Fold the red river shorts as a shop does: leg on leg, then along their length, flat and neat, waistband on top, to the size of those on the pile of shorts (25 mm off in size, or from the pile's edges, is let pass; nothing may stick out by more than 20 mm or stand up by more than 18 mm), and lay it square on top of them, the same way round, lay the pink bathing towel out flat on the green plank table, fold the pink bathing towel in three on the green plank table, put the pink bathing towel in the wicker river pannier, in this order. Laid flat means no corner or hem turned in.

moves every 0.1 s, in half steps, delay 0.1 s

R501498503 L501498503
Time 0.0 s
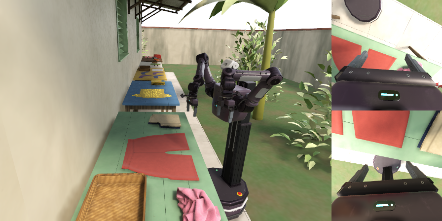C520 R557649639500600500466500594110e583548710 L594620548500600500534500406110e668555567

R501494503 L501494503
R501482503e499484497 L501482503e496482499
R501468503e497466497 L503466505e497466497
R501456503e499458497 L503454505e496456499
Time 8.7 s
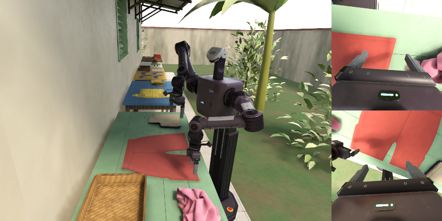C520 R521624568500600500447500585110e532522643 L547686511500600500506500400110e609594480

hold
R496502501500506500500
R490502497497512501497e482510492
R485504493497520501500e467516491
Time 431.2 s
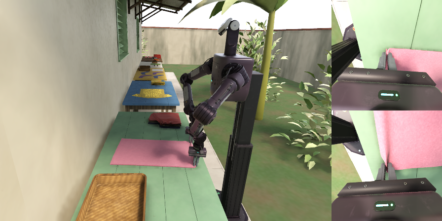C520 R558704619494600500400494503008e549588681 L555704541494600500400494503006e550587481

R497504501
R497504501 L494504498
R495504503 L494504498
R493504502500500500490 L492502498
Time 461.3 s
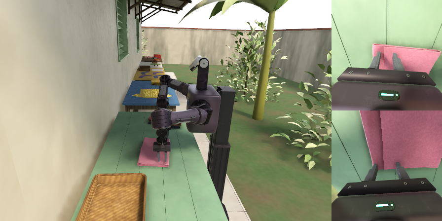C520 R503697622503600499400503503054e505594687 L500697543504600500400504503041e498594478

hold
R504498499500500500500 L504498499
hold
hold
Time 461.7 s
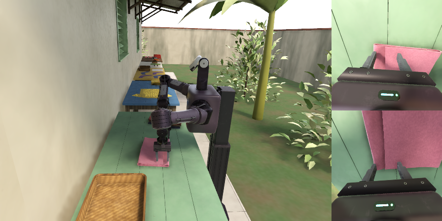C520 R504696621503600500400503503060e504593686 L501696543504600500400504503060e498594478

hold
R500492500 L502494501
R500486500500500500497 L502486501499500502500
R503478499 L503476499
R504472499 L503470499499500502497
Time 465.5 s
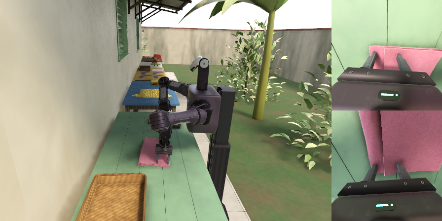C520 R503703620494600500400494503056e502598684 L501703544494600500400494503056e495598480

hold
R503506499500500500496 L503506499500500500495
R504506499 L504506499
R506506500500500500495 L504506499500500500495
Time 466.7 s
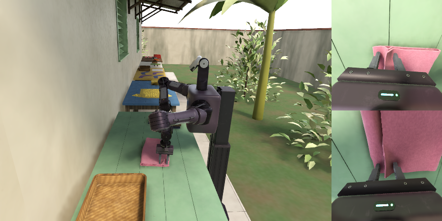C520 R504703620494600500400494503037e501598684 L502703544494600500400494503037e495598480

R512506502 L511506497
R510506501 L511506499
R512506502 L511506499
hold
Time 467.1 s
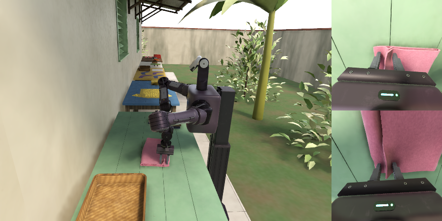C520 R505703620493600500400493503032e501598684 L503703544494600500400494503033e495598480

hold
R502500501500500500500 L502500501500500500500
hold
hold
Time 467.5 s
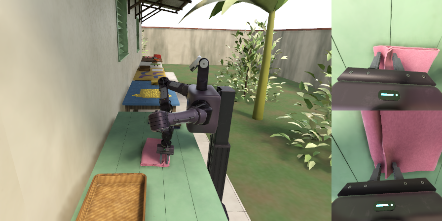C520 R505702620493600500400493503032e502598684 L503702544493600500400493503033e495598480

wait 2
R502496501500500500503 L503496499
R502488501501500498504 L503488499501500498504
R503478499 L504478501
R503468499501500498508 L502468501501500498507
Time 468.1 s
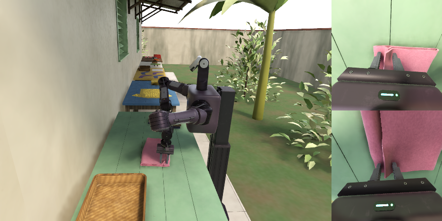C520 R506701620494600500400494503032e502597684 L503701544494600501400494503032e496597480

R502462501 L500462500
R500460500499500497503 L500460500499500497511
R497462501 L498460499
R496462501501500498503 L497460501499500497503
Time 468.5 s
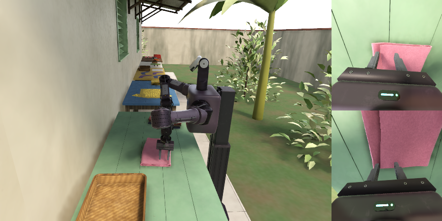C520 R505693620495600500400495503043e504593686 L503693544495600501400495503043e498593478

R494460500501500496500 L494462500
R494462500499500496503e513474504 L492464499501500496503e515474492
R492464499 L492464499
R492468499501500498500 L492468499499500497500
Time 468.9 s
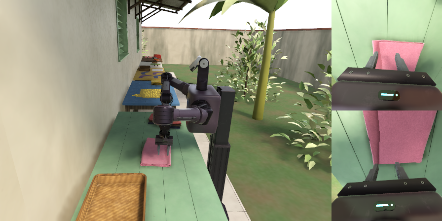C520 R504685620498600500400498503049e507587688 L501685544497600501400497503049e501587476

R494476500 L494476500
R496486501 L495484503
R498492499
hold
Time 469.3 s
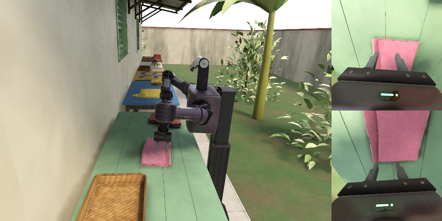C520 R502679620499600500400499503049e509584688 L499679544499600500400499503049e502584476

hold
hold
R504504493 L504502506
R507506485500500500497 L506506515500500500497
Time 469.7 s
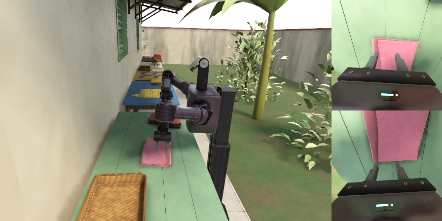C520 R502679620498600500400498503049e509584688 L499679545499600500400499503049e502584476

R508510475 L509510524
R508516469 L513514532
R509520465499500502500 L514518534501500503500
R510520463 L514522534501500503492
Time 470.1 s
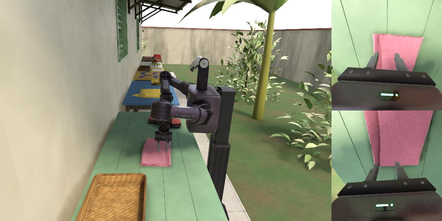C520 R503682614499600500400498503049e503585682 L501682550498600500400498503046e497585482

R511522468499500502490 L513524532
R509526471499502504489 L510524528501500503497
R508528475e476512463 L509524524
R509526480499500502496 L509526518499500502496
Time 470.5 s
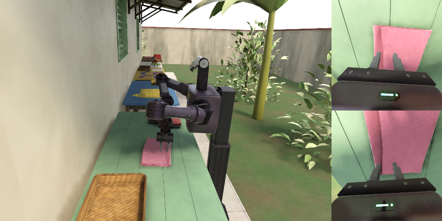C520 R505688607497600500400497504035e496588673 L503687557497600500400497503035e491588491

R505526485 L506528513
R503530490499500502500 L507530511501500503500
R504532495 L504530506e493516516
R503530499 L502532501
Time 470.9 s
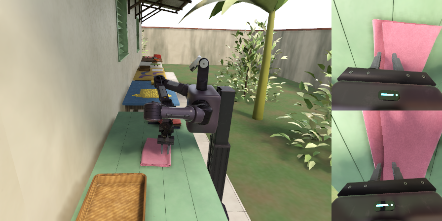C520 R506694604496600500400496503031e492591667 L504694560496600500400496503031e487592497

R502530501 L502532501
R503530499 L502530501
R502524501 L502522501
R502516501 L502514501
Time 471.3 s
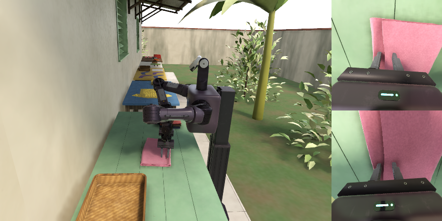C520 R506701604496600500400496503031e491597666 L504701560496600501400496503031e486597499

R502508501499500502497 L503508499500500500497
R502504501500500500490 L503504499500500500490
R502504501500500500490 L503504499500500500490
R502504501500500500497 L503504499500500500490
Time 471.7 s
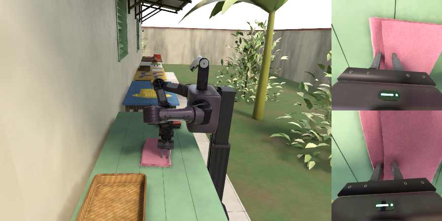C520 R506702604495600500400495503026e491598666 L504702560495600501400495503030e486598499

R504504499500500500509 L503504499500500500504
L504502499500500500509
R502502501
hold
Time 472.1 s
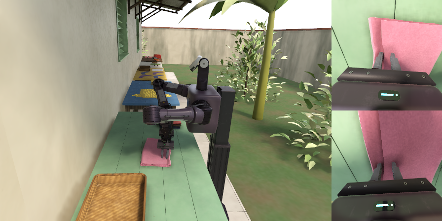C520 R506702604495600500400495503029e490598666 L504702560495600501400495503023e486598499

hold
hold
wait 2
R502502501501500498496 L503502499500500500495
hold
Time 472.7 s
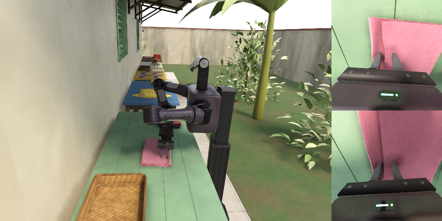C520 R506702604495600500400495503029e490598666 L504702560495600501400495503026e486598499

hold
hold
hold
hold
R502502501500500500495 L502500501498500499495
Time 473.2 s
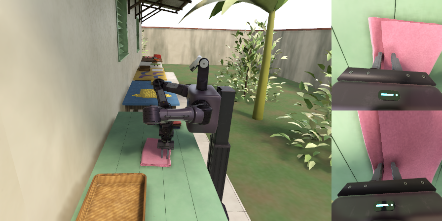C520 R506702604495600500400495503025e490598666 L504702560495600501400495503026e486598499

R500502500 L500500500
R500502500500500500495 L498502499500500500490
R497502501 L498502499500500500490
R496502501500500500494 L496502499500500500490
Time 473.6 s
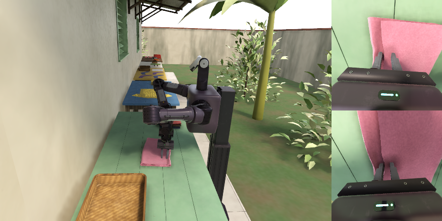C520 R505702604495600500400495503017e491598666 L504702560495600500400495503019e485598499

R496502501 L498502499500500500495
R496502501500502500496 L498502499500500500492
R496502501 L496502501
R496502501500500500496 L496502499500500500496
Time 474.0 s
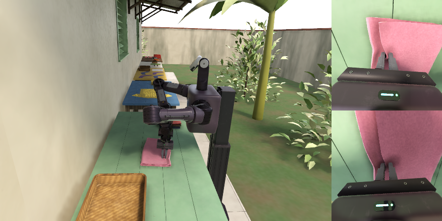C520 R504702604495600500400495504011e491598666 L503702560495600501400495503011e486598499

R496504501 L496502499
R497504501 L496502499500500500495
R497502501 L496502499
R496502501 L496502499
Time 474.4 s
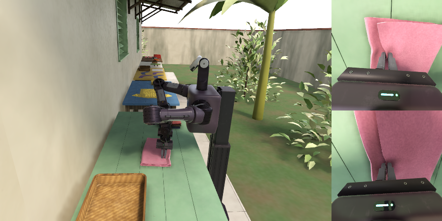C520 R503702604495600499400495503005e491598667 L502702560495600501400495504008e486598498

R495504503 L494502498
R495504503
L498502499
hold
